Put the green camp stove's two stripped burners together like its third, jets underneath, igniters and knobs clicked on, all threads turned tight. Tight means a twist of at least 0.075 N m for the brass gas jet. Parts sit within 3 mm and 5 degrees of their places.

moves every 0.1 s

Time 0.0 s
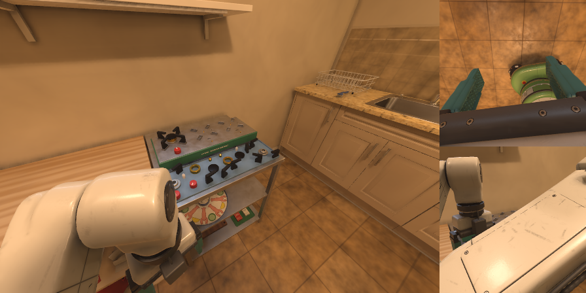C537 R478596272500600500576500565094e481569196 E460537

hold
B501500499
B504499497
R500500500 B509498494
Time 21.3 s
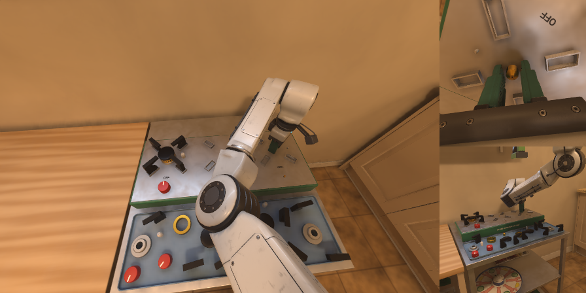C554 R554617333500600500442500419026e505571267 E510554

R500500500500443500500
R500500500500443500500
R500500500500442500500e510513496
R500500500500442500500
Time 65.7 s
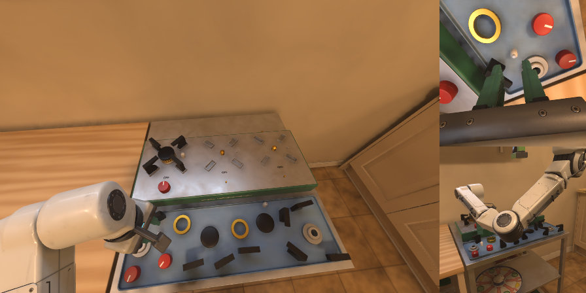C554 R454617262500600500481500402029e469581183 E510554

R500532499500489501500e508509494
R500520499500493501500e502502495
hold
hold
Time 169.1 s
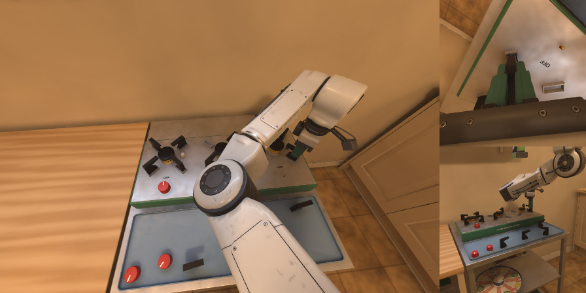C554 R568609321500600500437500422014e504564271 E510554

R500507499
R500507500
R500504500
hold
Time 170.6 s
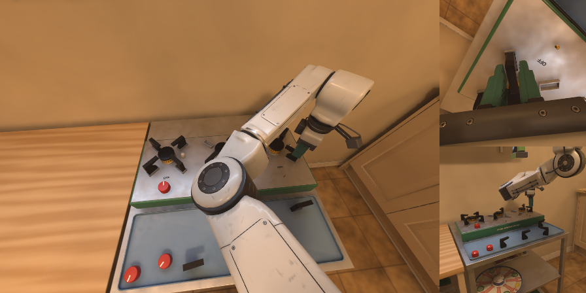C554 R568604320500600500439500421022e503562271 E510554

R498487469500484500505
R497498455500474500500e488522482
R497508446499466500500e489533475
R496515445499462500500
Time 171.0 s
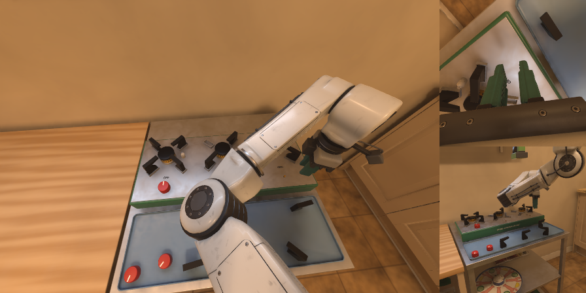C554 R567604300500600501475501403024e498570264 E510554

R497522448499462501500e489529472
R497529452499465501500e486520473
R498530462499473500500e487514477
R499528476499483500500e492514481
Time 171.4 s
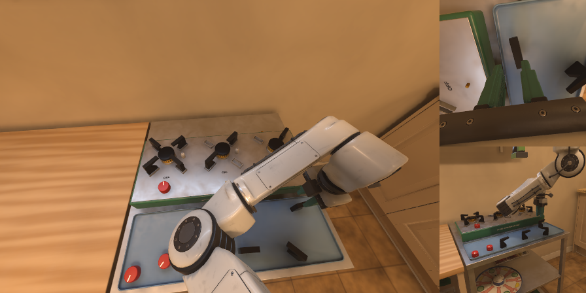C554 R566616283500600500520500402027e493579253 E510554

R500520489499492500500
R500510496
R500502499500500500500
R500500500
hold
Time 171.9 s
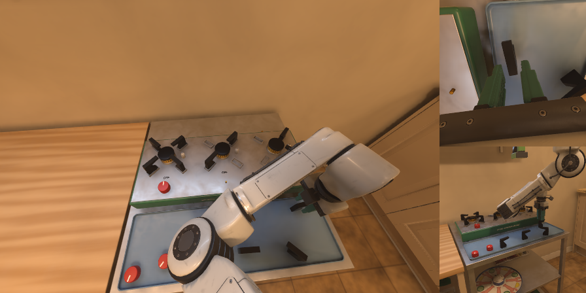C554 R566620281500600500524500403027e492582250 E510554

hold
hold
R499500500
hold
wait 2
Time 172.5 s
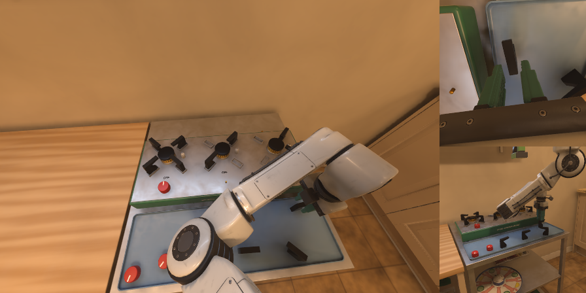C554 R566620281500600500524500403027e492582249 E510554

R500510501
R500519501
R500520500
R500514499
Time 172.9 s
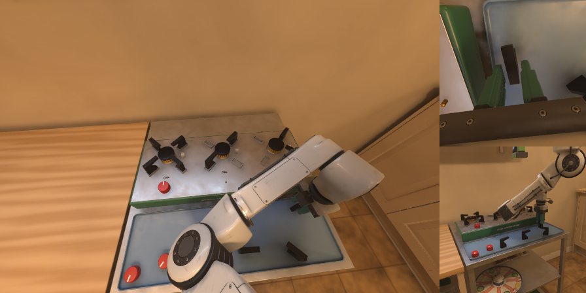C554 R566627281500600500524500403027e492584247 E510554

R500507499
R500502500
hold
R500500500500500500473
hold
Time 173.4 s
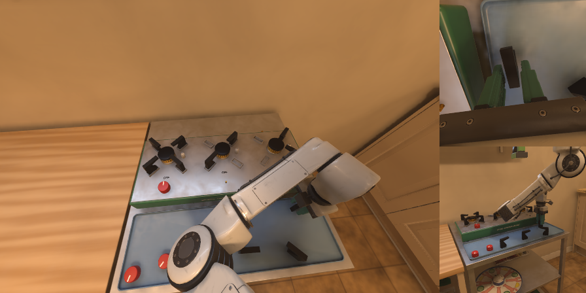C554 R566628281500600500524500403027e492585246 E510554

hold
hold
hold
hold
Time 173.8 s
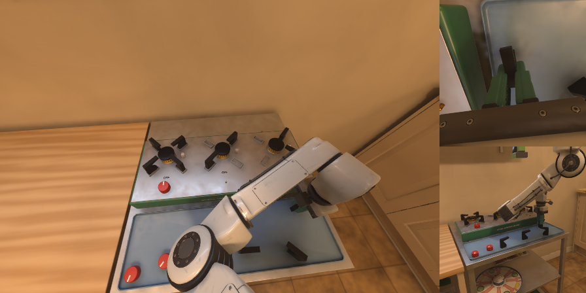C554 R566628281500600500524500403014e492585246 E510554

hold
hold
R499483502500496500500
R497466507500492500500
R491456515500488500500
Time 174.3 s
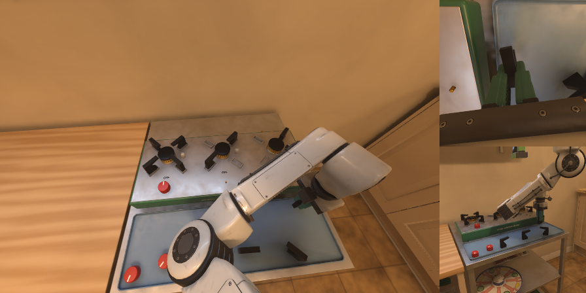C554 R565619283500600500531500405014e492583249 E510554

R485454524500484500500
R479458533500480500500
R475466539500478500500
R473475543500479500500
